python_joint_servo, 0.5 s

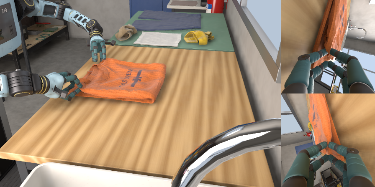R joints 33 72 -49 117 -60 30 -50, 480 -135 885, 39 83 -40, -28 -31 -91, 0, tips 20 -8 129, 19 7 128, -19 5 128, -19 -5 128. L joints 31 73 -47 117 -57 31 -53, 477 144 885, 38 -83 -41, 27 -32 91, 0, tips 19 9 129, 19 -6 128, -19 -5 128, -19 5 128. Torso joints 604. Base. Camera 901 -972 1335, -18 86 -47, 98 20 -1
right.servo_j([0.580, 1.259, -0.858, 2.043, -1.043, 0.516, -0.871])
right.gripper.move(0.000)
right.move_thumb(0.020, -0.008, 0.129)
right.move_index(0.019, 0.007, 0.128)
right.move_middle(-0.019, 0.005, 0.128)
right.move_ring(-0.019, -0.005, 0.128)
left.servo_j([0.540, 1.280, -0.814, 2.036, -0.990, 0.544, -0.932])
left.gripper.move(0.000)
left.move_thumb(0.019, 0.009, 0.129)
left.move_index(0.019, -0.006, 0.128)
left.move_middle(-0.019, -0.005, 0.128)
left.move_ring(-0.019, 0.005, 0.128)
torso.move(0.604)
base.move(0.000, 0.000, 0.000)

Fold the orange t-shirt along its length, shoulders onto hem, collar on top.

right.servo_j([0.586, 1.262, -0.857, 2.047, -1.045, 0.518, -0.862])
right.gripper.move(0.021)
right.move_thumb(0.019, -0.020, 0.131)
right.move_index(0.019, 0.020, 0.131)
right.move_middle(-0.019, 0.018, 0.131)
right.move_ring(-0.019, -0.018, 0.131)
left.servo_j([0.546, 1.284, -0.813, 2.041, -0.993, 0.545, -0.921])
left.gripper.move(0.020)
left.move_thumb(0.019, 0.019, 0.131)
left.move_index(0.019, -0.020, 0.131)
left.move_middle(-0.019, -0.018, 0.131)
left.move_ring(-0.019, 0.018, 0.131)
